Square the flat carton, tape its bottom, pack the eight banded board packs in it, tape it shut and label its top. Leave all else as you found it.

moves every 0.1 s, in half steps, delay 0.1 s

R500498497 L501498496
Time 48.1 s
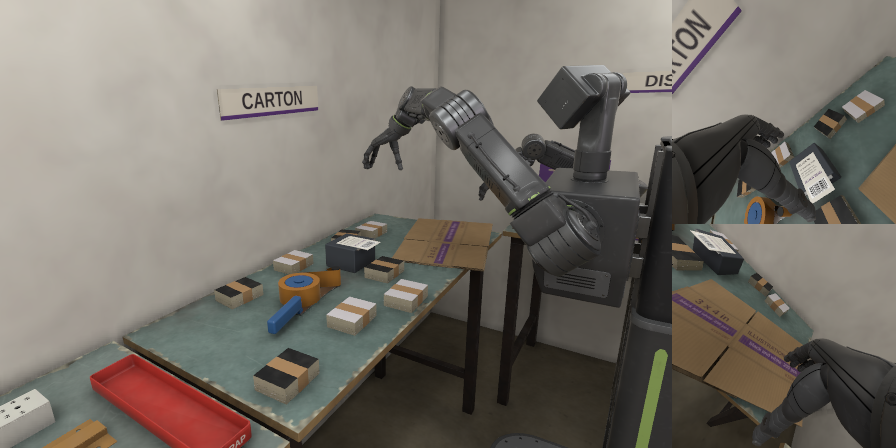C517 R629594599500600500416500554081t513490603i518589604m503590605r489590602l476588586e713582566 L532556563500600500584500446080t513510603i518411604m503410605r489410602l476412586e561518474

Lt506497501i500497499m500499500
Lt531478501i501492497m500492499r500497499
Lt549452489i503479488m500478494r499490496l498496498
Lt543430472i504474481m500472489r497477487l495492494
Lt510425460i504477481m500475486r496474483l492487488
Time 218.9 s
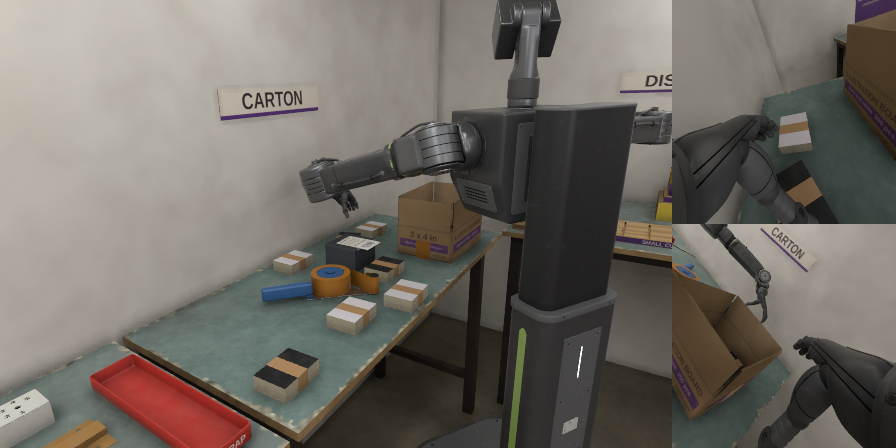C517 R632571617470595509409469526081t513469589i518610590m503611591r490611588l474605569e718535555 L506606606534593488475496403080t512525594i518395594m503395595r489395593l476401577e487556516

L491510497501496501500m500494496
L500502497l499497496
hold
Ll499497496
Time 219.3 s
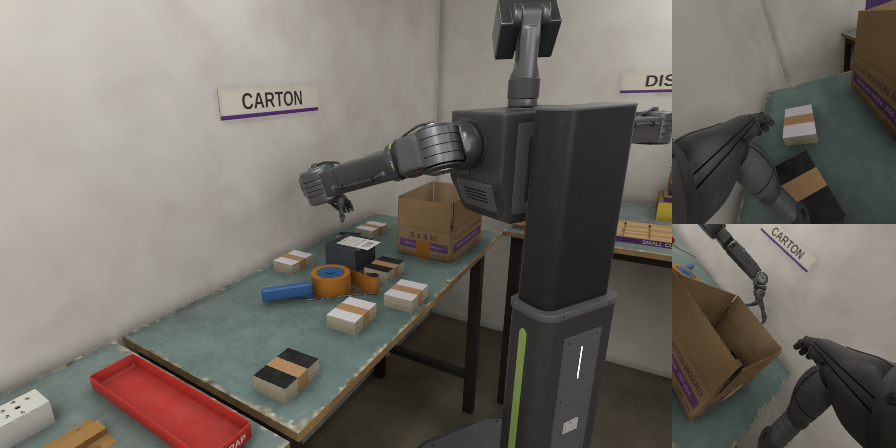C517 R632571617470595509409469526081t513469589i518610590m503611591r490611588l474605569e718535555 L505607606534593489476497403080t513531589i518390590m503389591r489389587l475398574e487557515

L500498497
R500490497e499492504 L500490497e501486504
R500476497e499476504 L500476497l499497496e501472504
R500456497e499456504 L500456497e501454504
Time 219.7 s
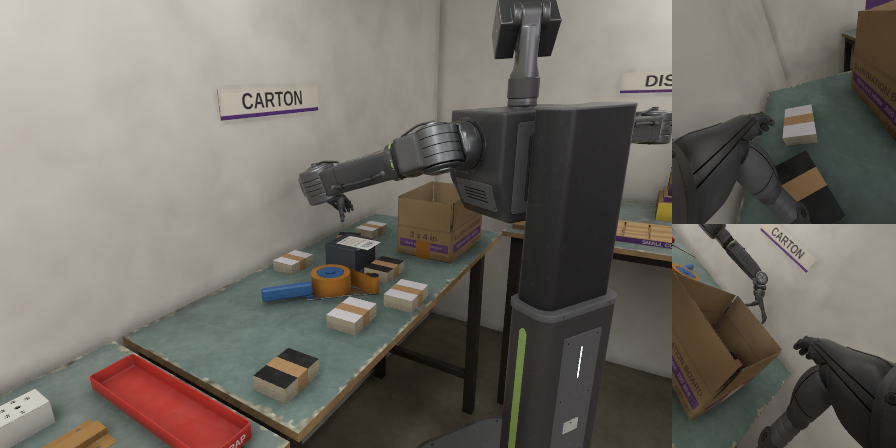C517 R632569617470595509409469526081t513469589i518610590m503611591r490611588l474605569e718534555 L505606606534593489476497403080t513531589i518390590m503389591r489389587l475397573e487555515

R500442497e499442504 L500440497e500444503
R500430497e499440504 L500430497e500438503
R500428497e499438504 L500428497e500436503
R500432497e499440504 L499432499e500438503
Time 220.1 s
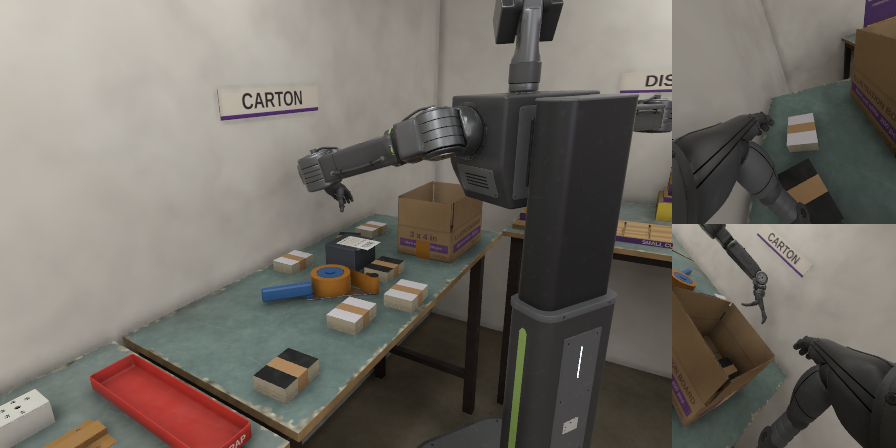C517 R632559617470595509409469526081t513469589i518610590m503611591r490611588l474605569e718524555 L505596606534593489476497403080t513531589i518390590m503389591r489389587l475396572e487545515

R500440497e499442504 L500440497e501444504
R499454496e499444504 L500454497e504450504
Re499458504 L500472497e504466504
R500486497
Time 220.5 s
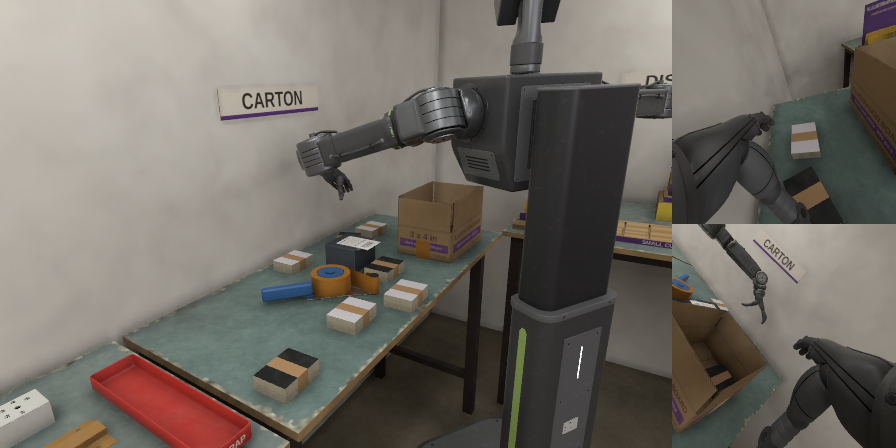C517 R632551617470595509409469526081t513469589i518610590m503611591r490611588l474605569e718515555 L505587606534593489476497403080t513531589i518390590m503389591r489389587l475396572e487537515

hold
hold
hold
hold
L498540493
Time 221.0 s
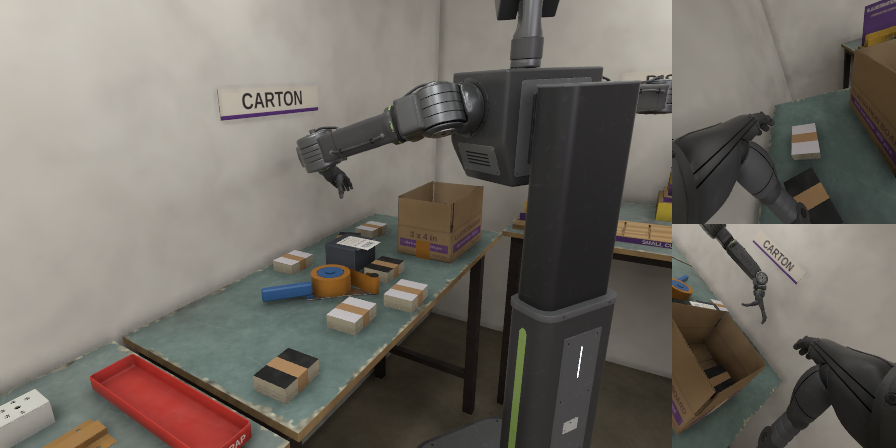C517 R632550617470595509409469526081t513469589i518610590m503611591r490611588l474605569e718514555 L505587606534593489476497403080t513531589i518390590m503389591r489389587l475396571e487536515

L498582490
L497616486
L496626487
L496620487
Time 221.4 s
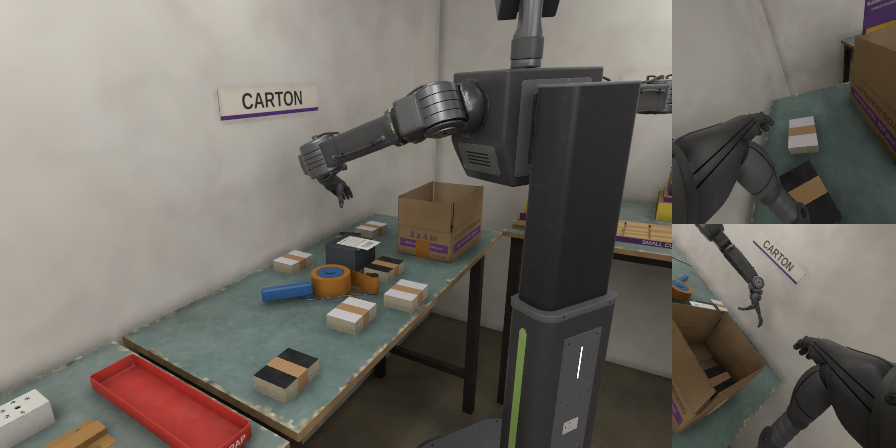C517 R632550617470595509409469526081t513469589i518610590m503611591r490611588l474605569e718514555 L504600605534593489476497403080t513531589i518390590m503389591r489389587l474396571e491544516

L497606489
L500588492
L501570493
L501544496
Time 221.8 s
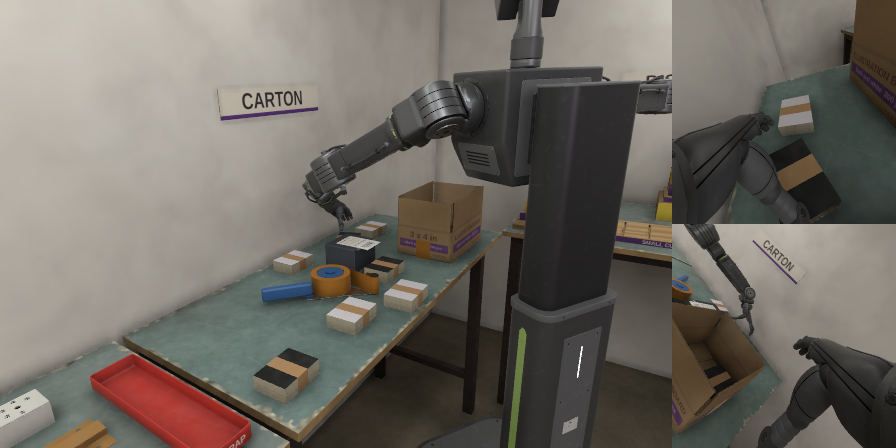C517 R632550617470595509409469526081t513469589i518610590m503611591r490611588l474605569e718514555 L504617604534593489476497403080t513531589i518390590m503389591r489389587l474395571e497551519

hold
L500506497
hold
hold
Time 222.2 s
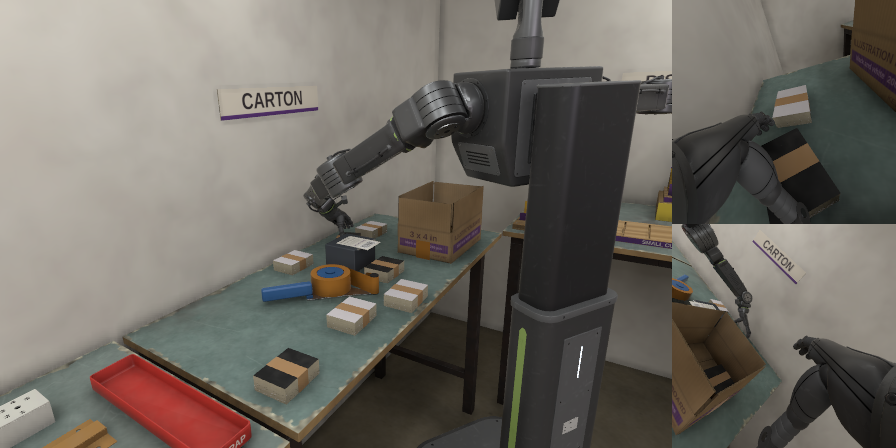C517 R632550617470595509409469526081t513469589i518610590m503611591r490611588l474605569e718514555 L504622603534593489476497403080t513531589i518390590m503389591r489389587l474395571e499553520

hold
L497516494t500495505i500505505m500506505r500506505l502505506
L496530490500502500500t500490509i500511509m500512509r500511509l502510510
L496530490t500489508i500512509m500513509r500512509l502511510
Lt500491505i500514509m500513508r500512508l501511509
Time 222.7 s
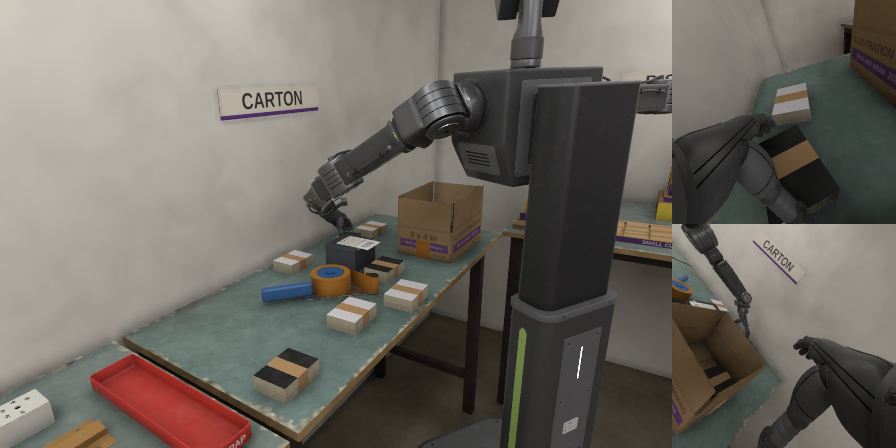C517 R632550617470595509409469526081t513469589i518610590m503611591r490611588l474605569e718514555 L504625603534593488476497403080t513525595i518397596m503397597r489396594l476402578e501554521

Lt500495503i500514508m500512507r500512507l500510508
Lt500499501i500500499m500509503r500506503l500510507
L500502494t500501499i499504501m500499499r500501500l500501501
Lt499493502i499506502m500499498r500501500l501497498
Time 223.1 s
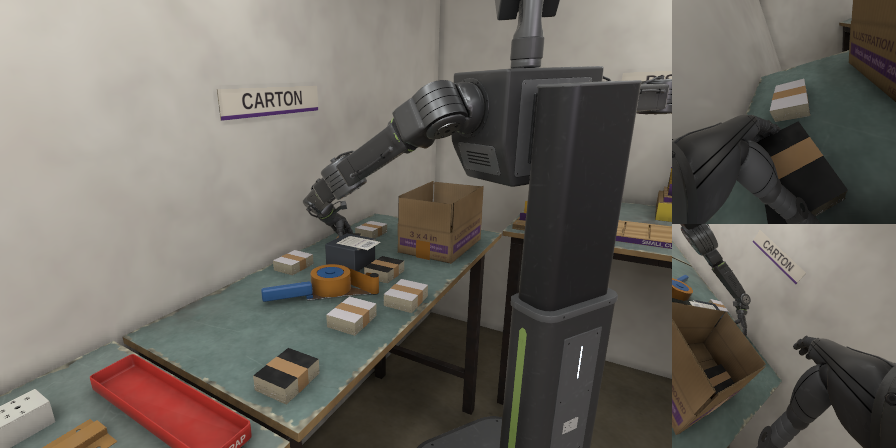C517 R633550617470595509409469526081t513469589i518610590m503611591r490611588l474605569e718514555 L503626603534593489475497403080t513522598i518405601m503408604r490406600l476414587e502554522

Lt499486505i500510504m500500499r500499500l501494496
Li500509503m500503500
Lt499484505i500515505m500508503r500501500l500504502
Lt499484504i499516505m500509503r500503501l500507504
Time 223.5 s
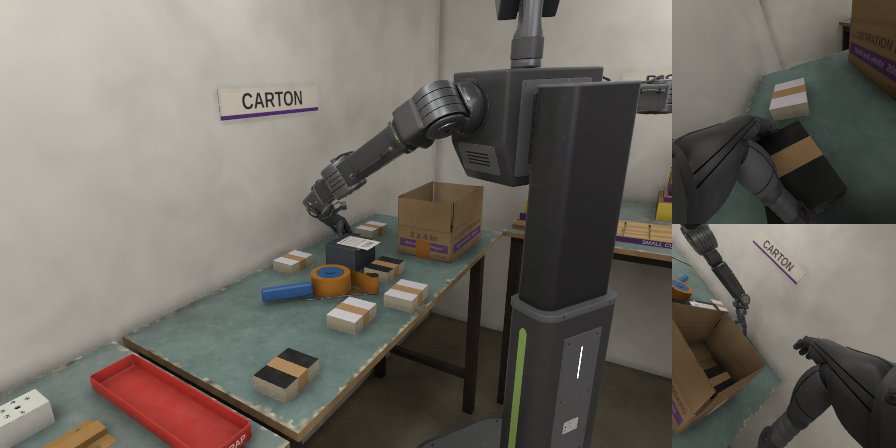C517 R632550617470595509409469526081t513469589i518610590m503611591r490611588l474605569e718514555 L503626602534593488475497403080t513517600i518406601m503406602r490404599l477408583e502554522

Li499516506m500509503
Lr500501500l500502501
L500496497t498485504i499517505r500501500l501499500
L500490497
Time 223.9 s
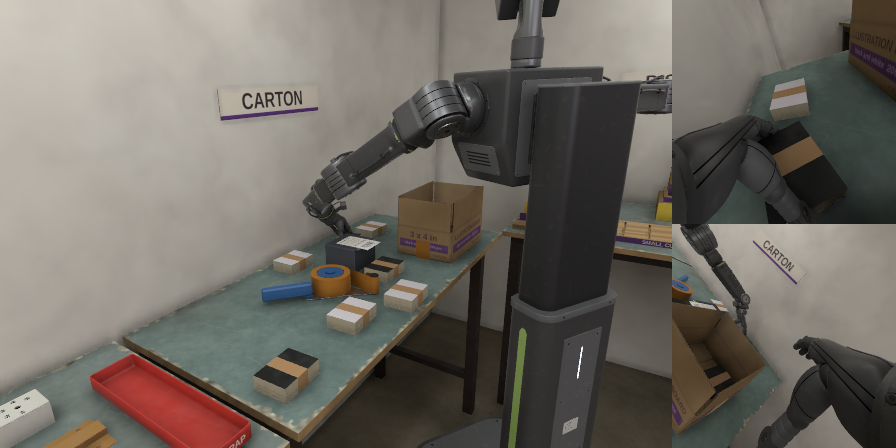C517 R632550617470595509409469526081t513469589i518610590m503611591r490611588l474605569e718514555 L503626602534593489475497403080t513517600i518405602m503408604r490406599l476415587e501554521

L500474497e480482492
L500450497r500499500
L500412497
L501378496
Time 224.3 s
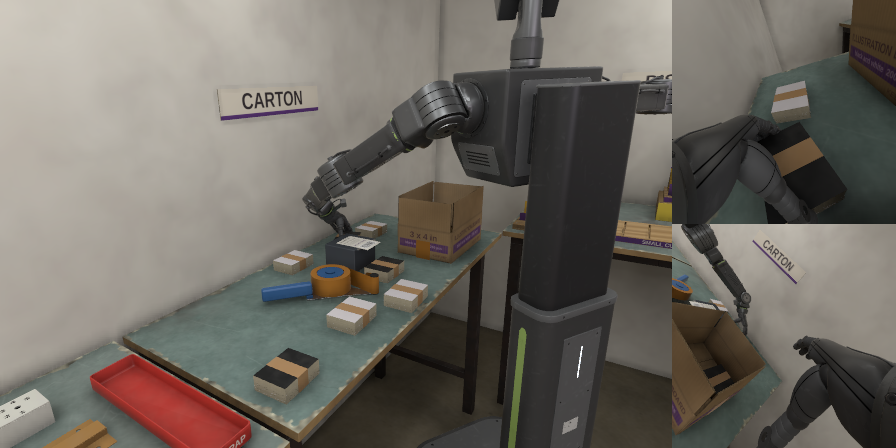C517 R632550617470595508409469526081t513469589i518610590m503611591r490611588l474605569e718514555 L503621602534593488475497403080t513517600i518406602m503407604r490405599l476413586e496551518

L507358496r499501501
L518356498500502500500
L551376502500508500500e470446491
L585402504500512497500r500503501e485458507
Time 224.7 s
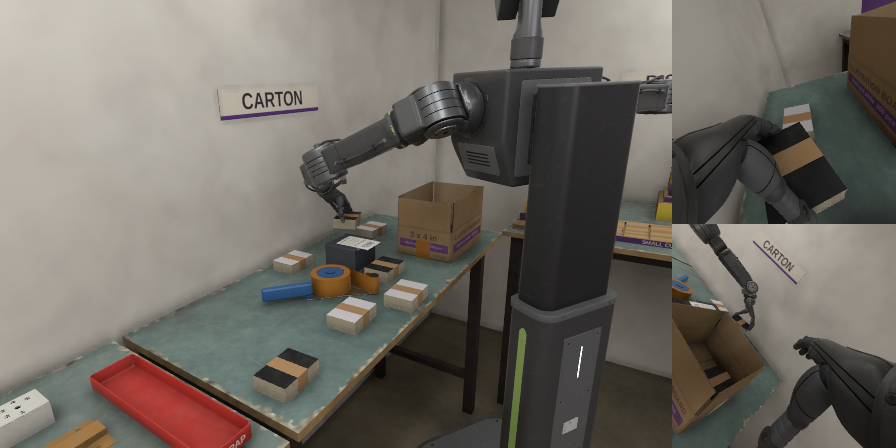C517 R632550617470595509409469526081t513469589i518610590m503611591r490611588l474605569e718514555 L505600603533594488475497403080t513517600i518406602m503407604r489405599l476413586e488541513

L616422506500518497500e499468521
L633434509500520497500
L642438509500522500500
L644442509500520500500
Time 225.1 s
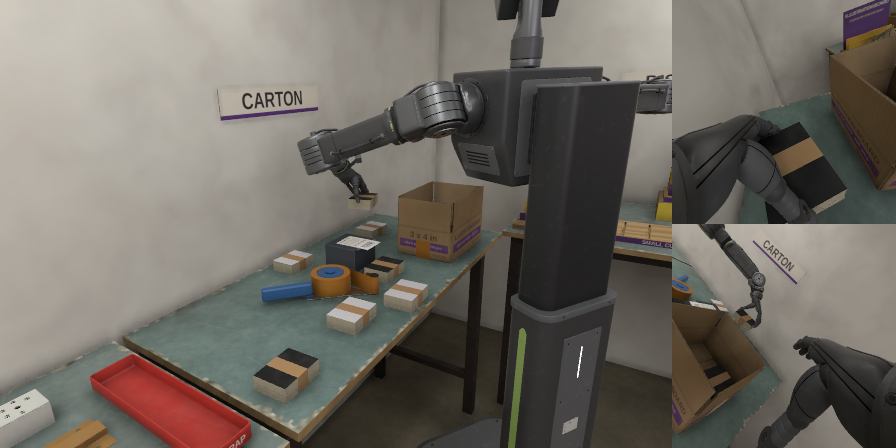C517 R632550617470595509409469526081t513469589i518610590m503611591r490611588l474605569e718514555 L523587604533593485466497406080t513517600i518406602m503407604r489406600l476413586e488536517

L644442509500520500500
L643442510501520499500e539480566
L642444509501522499500
L642442509501522499500t499486503i499518505r500501500
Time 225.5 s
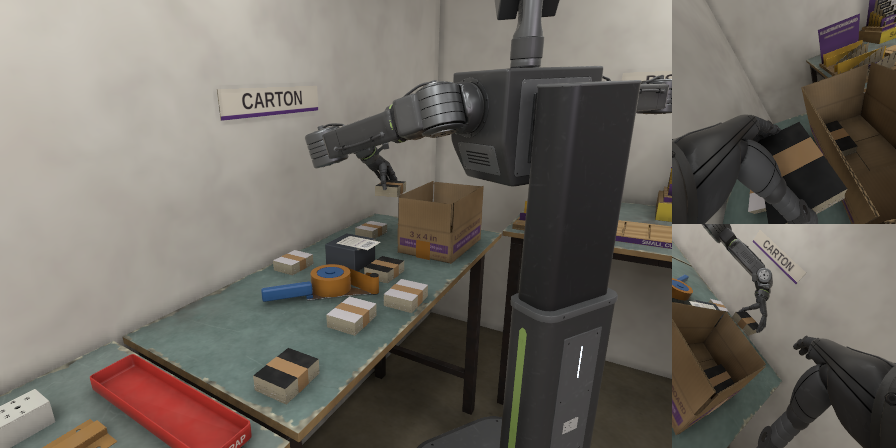C517 R632550617470595509409469526081t513469589i518610590m503611591r490611588l474605569e718514555 L547578606530593481455497411080t513517600i518406602m503407604r489406600l476413586e494533527

L643442507499522499500
L643442507500520500500
L644442509500520500500e578472572
L635446507501520499500r500499500e579474565
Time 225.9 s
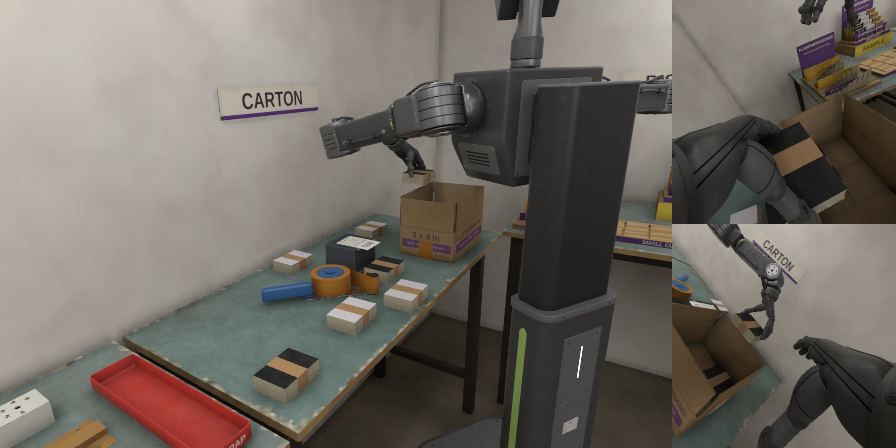C517 R633550617470595509409469526081t513469589i518610590m503611591r490611588l474605569e718514555 L571569609528593477445496417080t513516600i518406602m503407604r489405599l476413586e505530539

L596460504e560478547
L552476500
Lt499487503m501509501r500502501
hold
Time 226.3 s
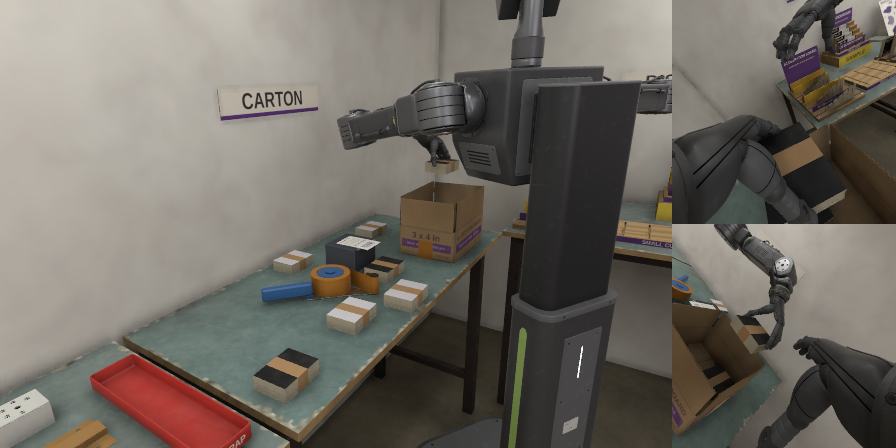C517 R633550617470595509409469526081t513469589i518610590m503611591r490611588l474605569e718514555 L586563610526593476439497421080t513516600i518406602m503407604r489404599l476413586e512527545

hold
hold
B496498500
B485494501
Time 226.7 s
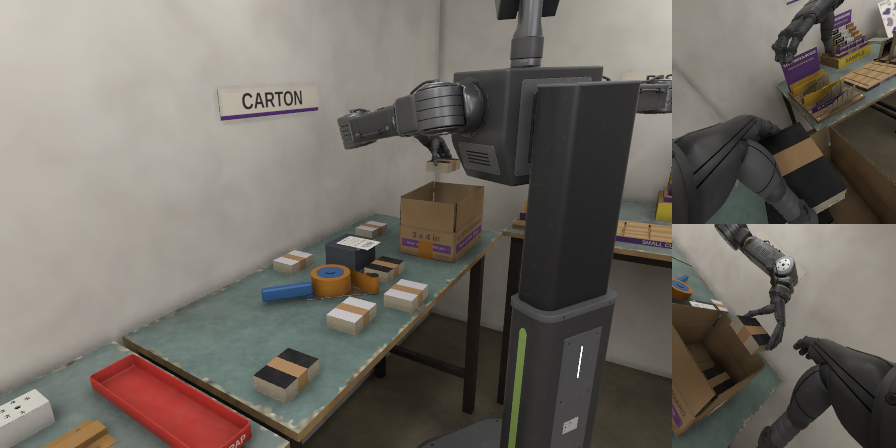C517 R632550617470595509409469526081t513469589i518610590m503611591r490611588l474605569e718514554 L586563610527593476439497421080t513516600i518406602m504407604r489405600l476413586e512527544

B473490501
B468488501
B474490501
B487495501
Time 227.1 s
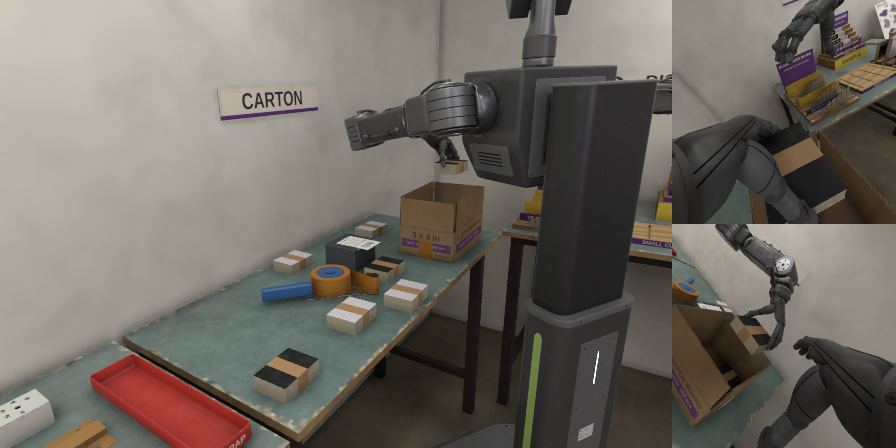C517 R641550608470595509409468526081t513469589i518610590m503611591r490611588l474605569e727514545 L595562601526593476439497421080t513516600i518406602m504407604r489405600l476413586e521527535

hold
hold
Lt498487503i498519505l501500500
hold
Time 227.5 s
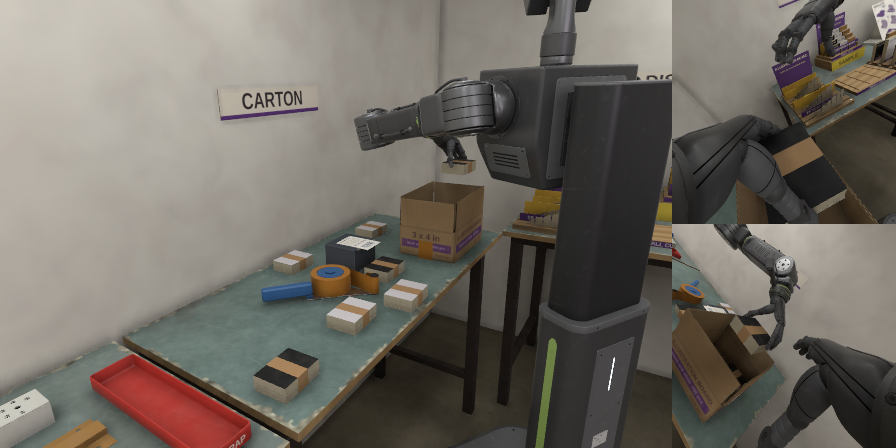C517 R640551608470595508408469526081t513469589i518610590m503611591r490611588l474605569e727514546 L594563601527593476439497421080t513516600i518406602m504408604r489405600l476413586e521527535

hold
hold
hold
hold
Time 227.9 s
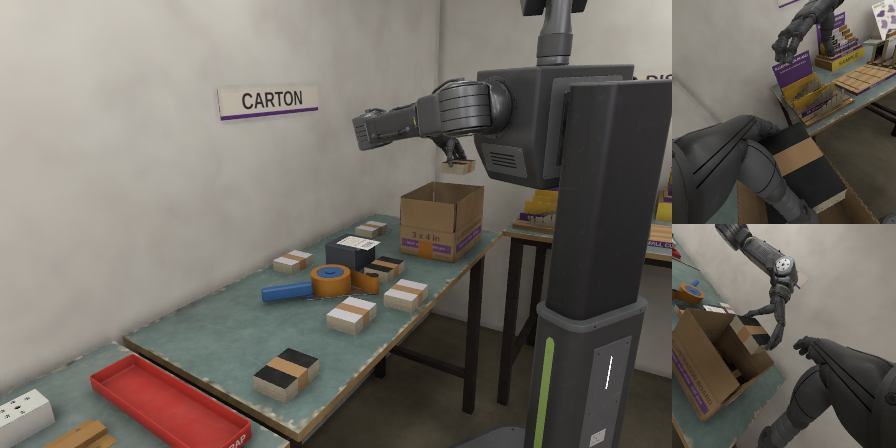C517 R642550607470595509409468526081t513469589i518610590m503611591r490611588l474605569e727514545 L596562599526593476439497421080t513517600i518406602m504408604r489405600l477413586e521527535

hold
hold
Lt497488503r500501500
hold
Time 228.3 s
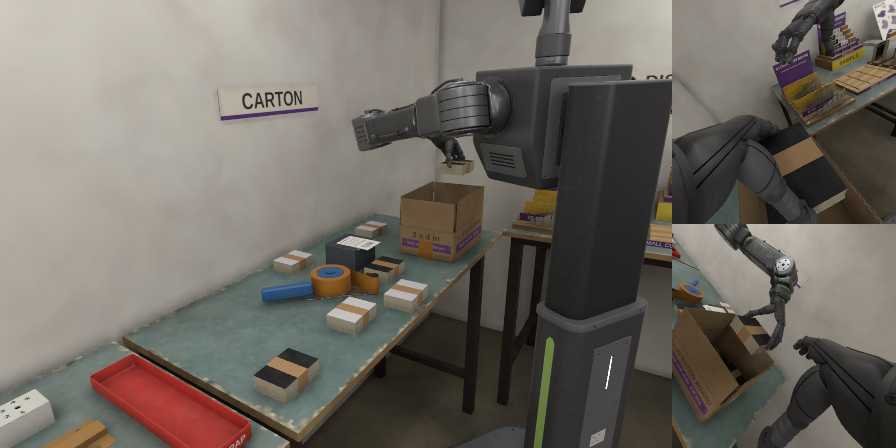C517 R641550607470595508409469526081t513469589i518610590m503611591r490611588l474605569e727514546 L595563600527593476439497421080t513517600i518406602m504408604r489405600l477413586e521527535

L500504497
L501536499500498500500i499519505m501508502r500499500
L506574497500496500500
L513600496
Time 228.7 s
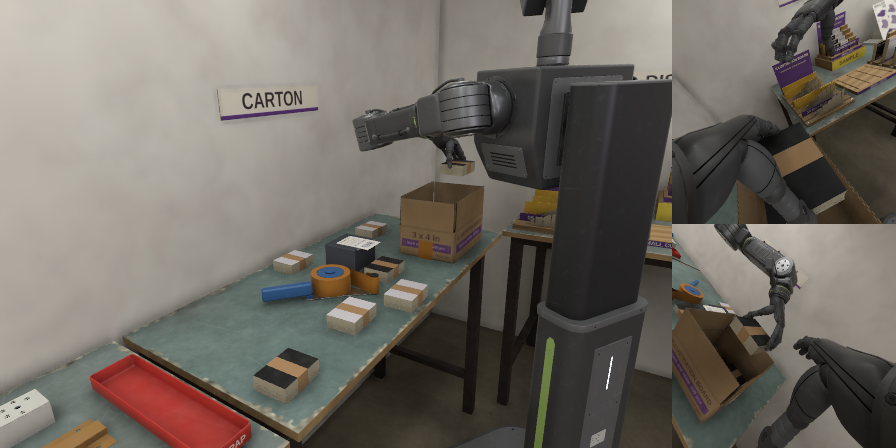C517 R642550607470595508409469526081t513469589i518610590m503611591r490611588l474605569e727514546 L595566600527593476439497421080t512517600i518407602m504408604r489405599l477413586e522530534

L517610497
L520614497t500488503r500502500
L518616498e535554498
L518616498
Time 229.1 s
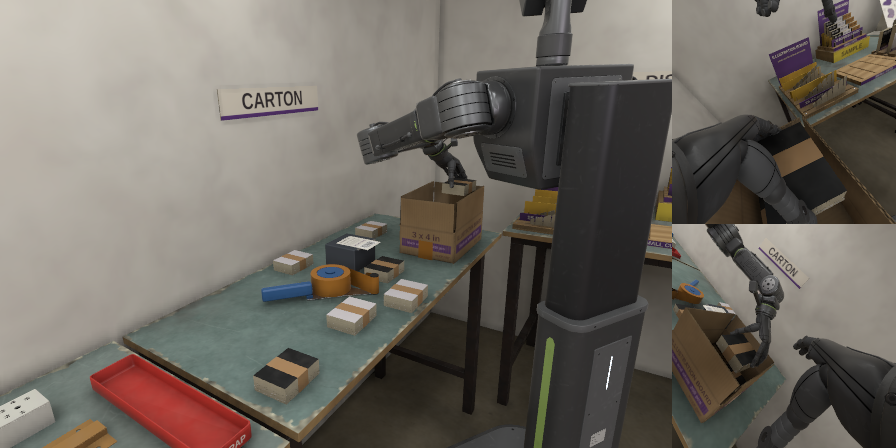C517 R642550607470595508409469526081t513469589i518610590m503611591r490611588l474605569e727514546 L598584600527593476440497420080t512517600i518407602m504408604r490405599l477413586e527539534

L516616498r499499499
L513616498
L507616498r500500501
L504610499t500488503r501500500
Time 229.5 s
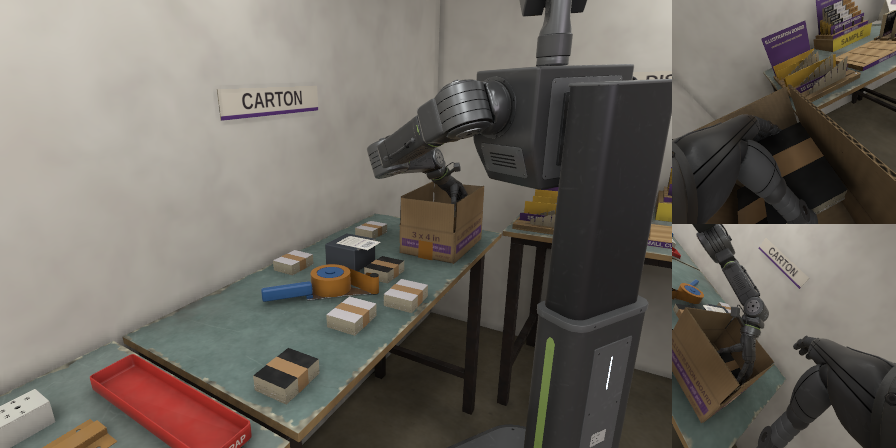C517 R642550607470595508409469526081t513469589i518610590m503611591r490611588l474605569e727514546 L601604601527593476440497420080t512517600i518407602m504408604r489405598l477413586e534549532

L504602499
L501584499i498520505m500508501r500502501
L500564497r500501500
L499538496
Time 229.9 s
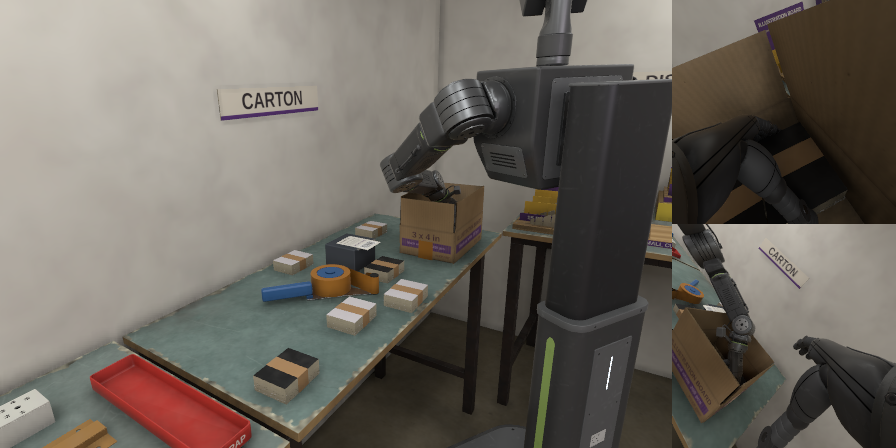C517 R642550607470595508409469526081t513469589i518610590m503611591r490611588l474605569e727514546 L602620601527593476440497420080t513517600i518407602m504408604r490405599l477413586e542556531

L500516497
hold
hold
hold
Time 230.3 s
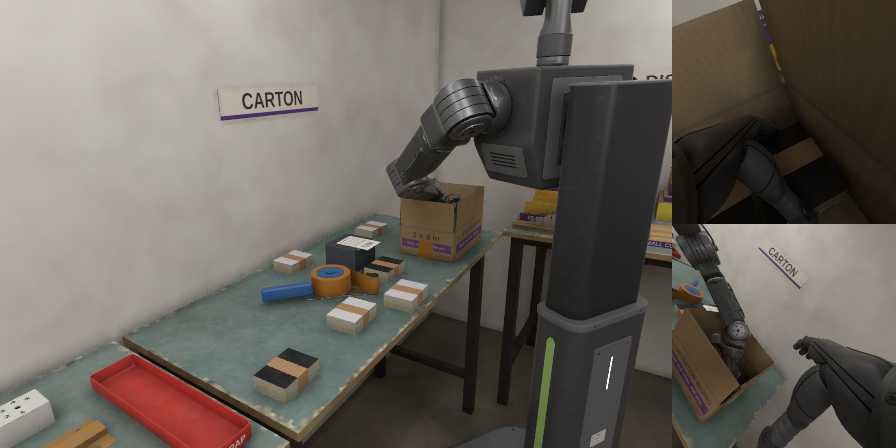C517 R642550607470595508409469526081t513469589i518610590m503611591r490611588l474605569e727514546 L602624601527593477440497420080t513517600i518407602m504408604r490406599l477413586e544557531

hold
L500496497t501493503i499510504m500504501
L499492496t499500500i500500501m500500501l500499500
L497482494t500501499i500499499m500499499r500499499e486486506
L494466492t500500499i500499499m500498499r500498499l500498499
